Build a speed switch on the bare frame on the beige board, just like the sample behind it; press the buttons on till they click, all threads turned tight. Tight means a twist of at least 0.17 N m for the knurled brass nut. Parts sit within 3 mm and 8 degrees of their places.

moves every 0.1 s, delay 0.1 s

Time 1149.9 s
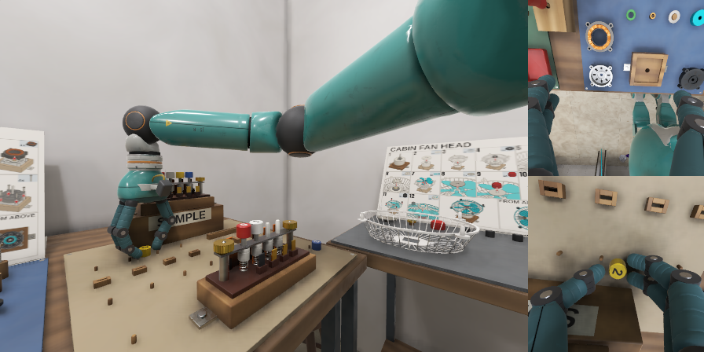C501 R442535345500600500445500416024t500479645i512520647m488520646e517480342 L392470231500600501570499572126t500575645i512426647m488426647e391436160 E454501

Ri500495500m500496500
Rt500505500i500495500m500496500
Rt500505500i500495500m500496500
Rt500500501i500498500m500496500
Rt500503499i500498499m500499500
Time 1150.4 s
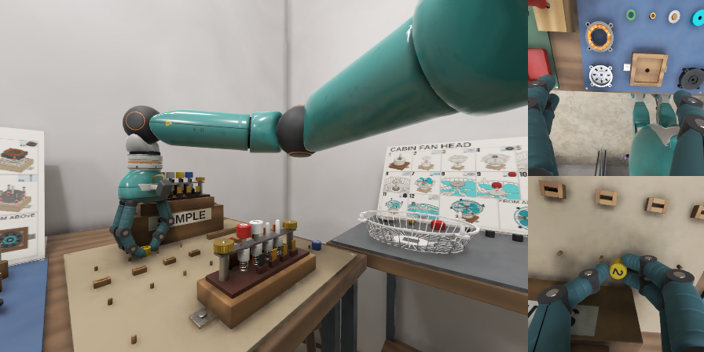C501 R442535345500600500445500416013t500485646i512514647m488515647e517480342 L392470231500600501570499572126t500575645i512426647m488426647e391436160 E454501

Rt500511495i500491496m500493497
Rt500519491i500486494m500488495
Rt500519491i500485494m500486494
R500498500t500519491i500484494m500486494
R501492500500499500500m500485494
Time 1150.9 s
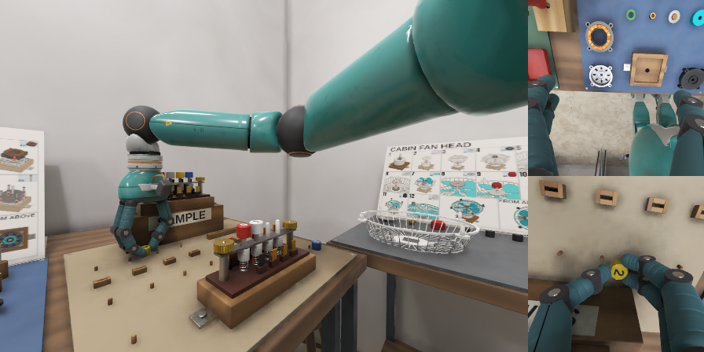C501 R442535345500600500445500416009t500487645i512513646m488514646e517480342 L392470231500600501570499572126t500575645i512426647m488426647e391436160 E454501

R508487499500497500500
R523487496500495500500
R537490494500492500500e537490510
R546494494500490500500
R549497493500489500500
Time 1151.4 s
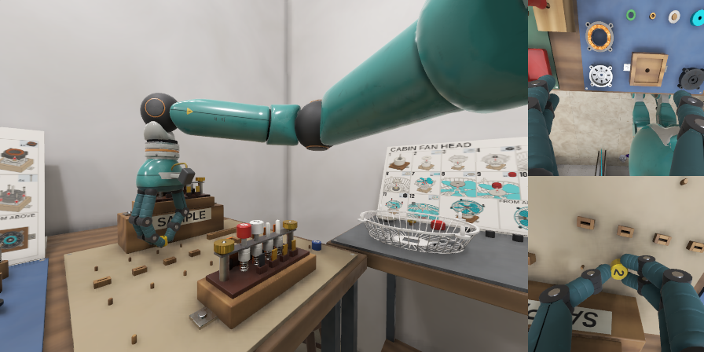C501 R457529343500600500455500411009t500487645i512513646m488513646e531475346 L392470231500600501570499572126t500575645i512426647m488426647e391436160 E454501

R550499492500489500500t500517492i500486494m500486494
R549499493500489499500
R547500493499490499500
R541502494499491499500
R527507496500494500500
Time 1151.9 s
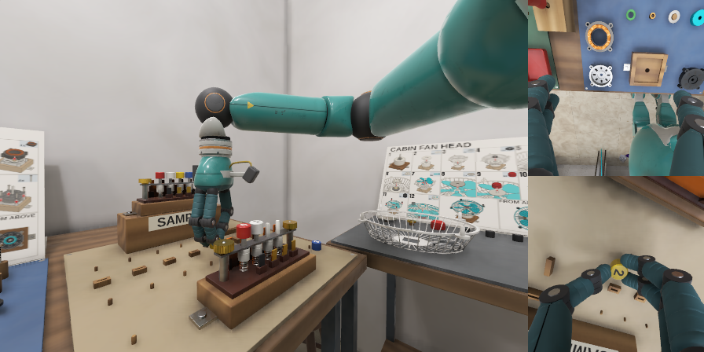C501 R482529339500600500473500404009t500487645i512513646m488513646e556470346 L392470231500600501570499572126t500575645i512426647m488426647e391436160 E454501

R513509498
R504506499499499499500
hold
hold
hold
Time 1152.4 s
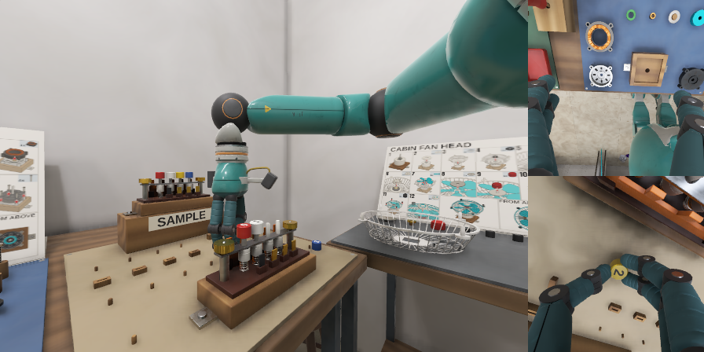C501 R486532338501600499476500403009t500487645i512513646m488513646e559470345 L392470231500600501570499572126t500575645i512426647m488426647e391436160 E454501

R500501500
R500503500
R500505500
R500505500
R500504500
R500504500
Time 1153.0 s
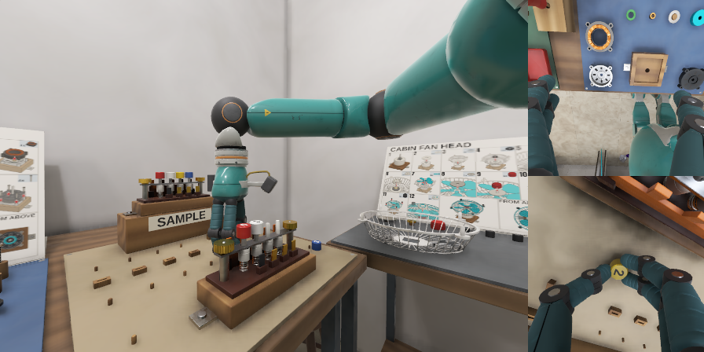C501 R486534338501600499476500403009t500487645i512513646m488513646e559471345 L392470231500600501570499572126t500575645i512426647m488426647e391436160 E454501

R500504500
R499504500
R499503500
hold
hold
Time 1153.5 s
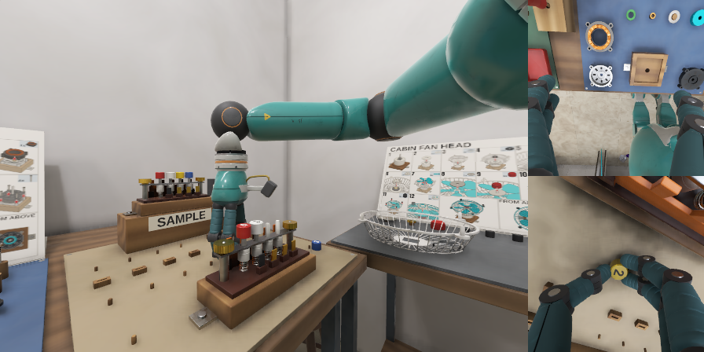C501 R485535338501600500476500403009t500487645i512513646m488513646e559472345 L392470231500600501570499572126t500575645i512426647m488426647e391436160 E454501

Rt500510496i500491497m500492497
Rt500502500i500498500m500499500
Rt500499500i500501500m500501500
Rt500498500i500503500m500503500
Rt500497499i500504500m500504500
Rt500495499i500506500m500505500
